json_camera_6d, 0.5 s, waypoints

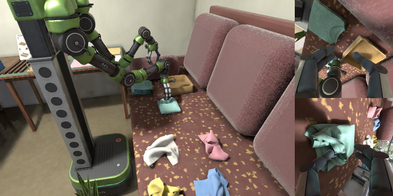R 145 -11 1265, 15 95 -29, 6 -30 -95, 51, tips 0 -35 146, 12 33 147, -12 33 147. L 51 -286 1390, 8 92 39, 79 -30 54, 44, tips 0 31 145, 12 -30 146, -12 -30 146. Base. Camera 1454, -5 -84 -55
{"right": {"position": [0.145, -0.011, 1.265], "rotation": [0.987, -0.124, 0.099, 0.058, -0.298, -0.953], "gripper": 0.051, "thumb": [0.000, -0.035, 0.146], "index": [0.012, 0.033, 0.147], "middle": [-0.012, 0.033, 0.147]}, "left": {"position": [0.051, -0.286, 1.390], "rotation": [-0.608, -0.269, 0.747, 0.790, -0.297, 0.536], "gripper": 0.044, "thumb": [0.000, 0.031, 0.145], "index": [0.012, -0.030, 0.146], "middle": [-0.012, -0.030, 0.146]}, "base": [0.000, 0.000, 0.000]}

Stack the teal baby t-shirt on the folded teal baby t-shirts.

{"right": {"position": [0.137, -0.032, 1.268], "rotation": [0.980, -0.182, 0.086, 0.062, -0.131, -0.989], "gripper": 0.051, "thumb": [0.000, -0.034, 0.146], "index": [0.012, 0.034, 0.147], "middle": [-0.012, 0.034, 0.146]}, "left": {"position": [0.051, -0.286, 1.390], "rotation": [-0.608, -0.269, 0.747, 0.790, -0.297, 0.536], "gripper": 0.045, "thumb": [0.000, 0.032, 0.145], "index": [0.012, -0.030, 0.146], "middle": [-0.012, -0.030, 0.146]}, "base": [0.000, 0.000, 0.000]}
